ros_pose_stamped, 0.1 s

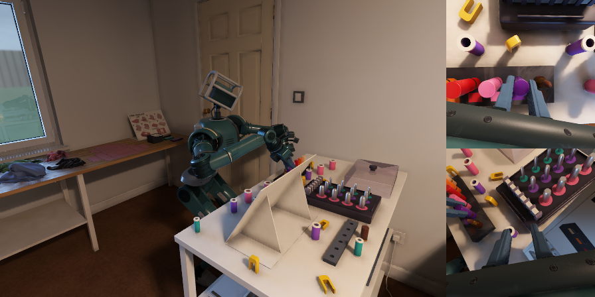R 486 -204 183, 44 45 -77, 71 -70 -1, 33. L 449 9 93, 33 -18 -93, -52 -86 -2, 23. Base. Camera 631 -1292 603, -39 87 -30, 92 40 -3
right_pose: {position: {x: 0.4858, y: -0.2044, z: 0.1834}, orientation: {x: -0.870, y: -0.361, z: -0.310, w: 0.132}}
right_gripper: {position: 0.0327}
left_pose: {position: {x: 0.4493, y: 0.0087, z: 0.0935}, orientation: {x: 0.945, y: -0.265, z: 0.186, w: 0.044}}
left_gripper: {position: 0.0227}
base: {forward: 0.0000, left: 0.0000, turn_left: 0.000}

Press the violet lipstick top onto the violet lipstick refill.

right_pose: {position: {x: 0.4861, y: -0.2045, z: 0.1832}, orientation: {x: -0.870, y: -0.361, z: -0.309, w: 0.131}}
left_pose: {position: {x: 0.4471, y: 0.0075, z: 0.0895}, orientation: {x: 0.945, y: -0.266, z: 0.182, w: 0.045}}
left_gripper: {position: 0.0127}
